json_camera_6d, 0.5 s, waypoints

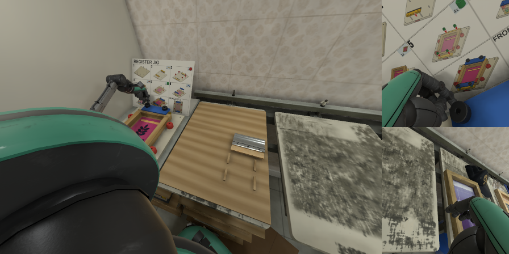R 560 263 152, 13 70 70, 72 -55 42, 96, tips 15 -12 123, 21 106 124, 4 106 125, -13 107 122, -28 104 102. L -277 -147 772, 7 68 73, -24 72 -65, 0, tips 18 -65 110, 28 -55 126, 5 -41 118, -11 -43 56, -22 -42 51. Base. Head 45 38. Camera 1287, -7 -71 -70
{"right": {"position": [0.560, 0.263, 0.152], "rotation": [-0.686, -0.449, 0.573, 0.717, -0.554, 0.424], "gripper": 0.096, "thumb": [0.015, -0.012, 0.123], "index": [0.021, 0.106, 0.124], "middle": [0.004, 0.106, 0.125], "ring": [-0.013, 0.107, 0.122], "little": [-0.028, 0.104, 0.102]}, "left": {"position": [-0.277, -0.147, 0.772], "rotation": [0.968, 0.129, -0.213, -0.240, 0.718, -0.654], "gripper": 0.000, "thumb": [0.018, -0.065, 0.110], "index": [0.028, -0.055, 0.126], "middle": [0.005, -0.041, 0.118], "ring": [-0.011, -0.043, 0.056], "little": [-0.022, -0.042, 0.051]}, "base": [0.000, 0.000, 0.000], "head": [0.787, 0.663]}

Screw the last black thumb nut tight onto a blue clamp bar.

{"right": {"position": [0.561, 0.264, 0.151], "rotation": [-0.690, -0.449, 0.567, 0.714, -0.549, 0.434], "gripper": 0.096, "thumb": [0.015, -0.012, 0.123], "index": [0.021, 0.106, 0.124], "middle": [0.004, 0.106, 0.125], "ring": [-0.013, 0.107, 0.122], "little": [-0.028, 0.104, 0.102]}, "left": {"position": [-0.271, -0.136, 0.761], "rotation": [0.985, 0.060, -0.159, -0.155, 0.701, -0.696], "gripper": 0.014, "thumb": [0.014, -0.030, 0.122], "index": [0.026, -0.067, 0.126], "middle": [0.005, -0.066, 0.125], "ring": [-0.010, -0.041, 0.062], "little": [-0.021, -0.039, 0.055]}, "base": [0.000, 0.000, 0.000], "head": [0.785, 0.663]}
